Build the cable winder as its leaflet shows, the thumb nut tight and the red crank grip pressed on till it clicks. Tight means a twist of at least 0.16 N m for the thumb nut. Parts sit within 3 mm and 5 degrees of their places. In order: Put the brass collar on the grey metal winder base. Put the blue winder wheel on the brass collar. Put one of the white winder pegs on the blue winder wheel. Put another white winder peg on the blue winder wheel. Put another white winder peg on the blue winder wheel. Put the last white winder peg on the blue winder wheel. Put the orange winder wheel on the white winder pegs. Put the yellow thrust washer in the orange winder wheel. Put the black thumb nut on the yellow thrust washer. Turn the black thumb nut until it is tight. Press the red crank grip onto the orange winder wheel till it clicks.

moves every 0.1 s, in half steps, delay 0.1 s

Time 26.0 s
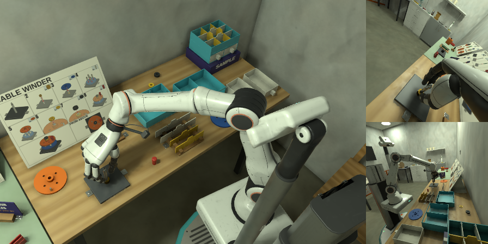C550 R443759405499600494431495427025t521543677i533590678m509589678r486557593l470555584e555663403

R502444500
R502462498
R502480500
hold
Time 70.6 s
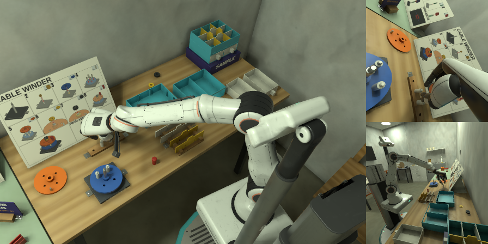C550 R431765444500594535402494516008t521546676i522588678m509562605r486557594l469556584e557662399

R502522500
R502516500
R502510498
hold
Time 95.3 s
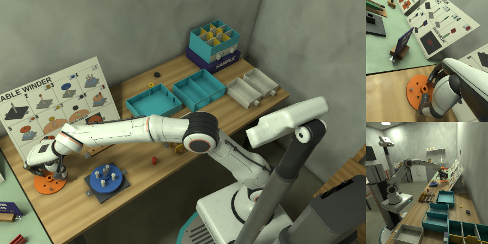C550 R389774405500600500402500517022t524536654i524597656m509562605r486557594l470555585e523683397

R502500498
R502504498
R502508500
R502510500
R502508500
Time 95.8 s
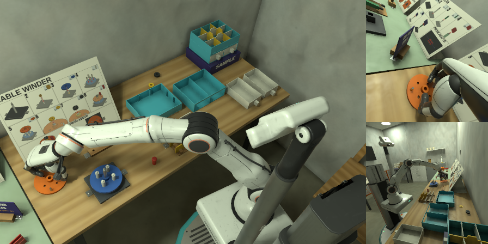C550 R389776405500600500402500517022t524536654i524597656m509562605r486557594l470555585e523683397

R502506498
R502508498
R502508498500500502500
R502508500
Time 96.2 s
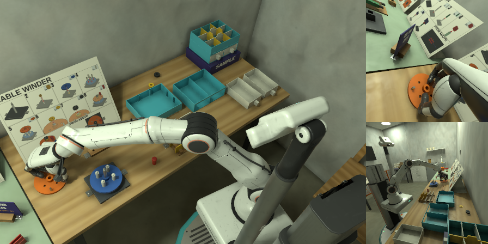C550 R389778404500600500402500517022t524536654i524597656m509562605r486557594l470555585e523684397

R502508500
R502510500
R502496500
R504496499
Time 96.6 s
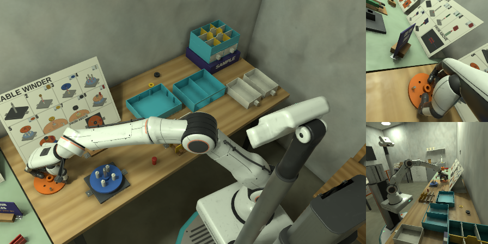C550 R389779405499600499402499518022t524536654i524597656m509562605r486557594l470555585e522684397

Ri500500501
hold
R502498500
hold
Rt500505500i500496500
Ri500495500
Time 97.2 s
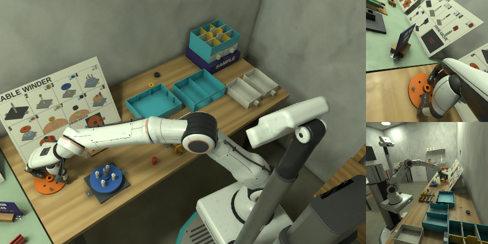C550 R389778405499600499402499517020t524537654i524596656m509562605r486557594l470555585e523684397

Ri500495500
Rt500502500i500495500
Ri500495500
Rt500502500i500495500
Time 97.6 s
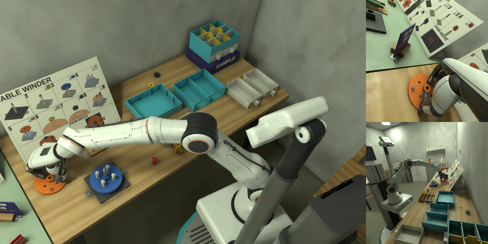C550 R389779405499600499402499518013t524541654i525590656m509562605r486557594l470555585e523684397

Rt500498500i501495500
Ri500495500
Ri500495500
Rt500503500i500499500
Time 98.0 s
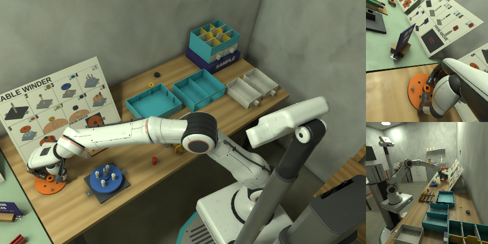C550 R389779405499600499402499517011t524540655i525584657m509562605r486557594l470555585e523684397

Rt501508498i501497498m500500498r500501498l501500497
Rt501511497i501493496m500499495r500500496
Rt501511496i501491495r500500496l501501496
Rt501511496i502489495m500500495r500500496l501501496
Rm500500495r500500496
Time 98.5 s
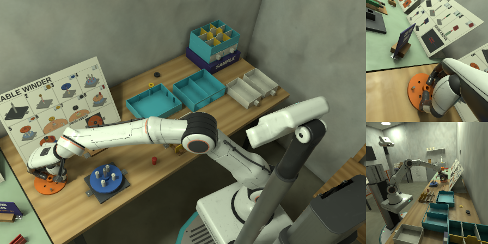C550 R389779405499600499402499517007t524543654i525584656m509561601r486557590l470556582e523684397

R502494500m500500496r500501496l501501497
R502488500t501511496m500500496r500501496l500501497
R504482499500498500500m500500496r500501496l500501497
R508478500500494502500m500500496r500501496l500501497
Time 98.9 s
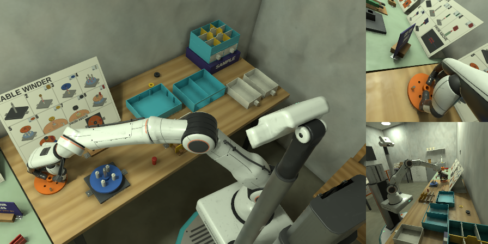C550 R389778405499600499402499517007t524544654i526584656m509561595r486558585l470557577e523684397

R513472498501488506500m500501497r499501496l500501497
R516466499502482509500
R523464496502476511500m500502498r499502498l500501498
R527466497502472511500
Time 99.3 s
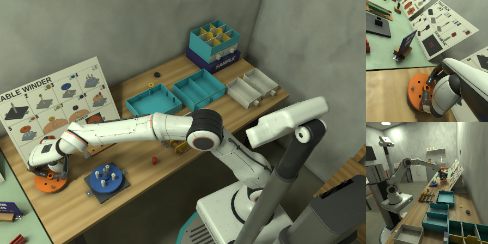C550 R392772405494600501400494506007t524544654i526584656m509562591r486559580l469559573e529678398

R529466497504468513500
R529464497506466513500
R529462497506468513500
R529464497506468511500
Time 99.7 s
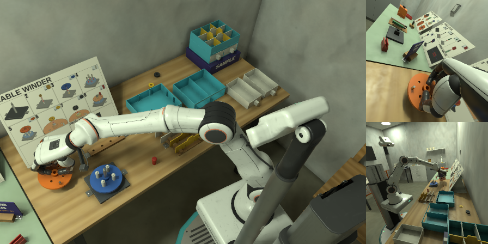C550 R397764404483599503403484482008t525544654i526584656m509563590r485560580l469560572e537672399

R529464497506468511500
R529464497508468512500
R531464500508466512500
R529464497508466510500
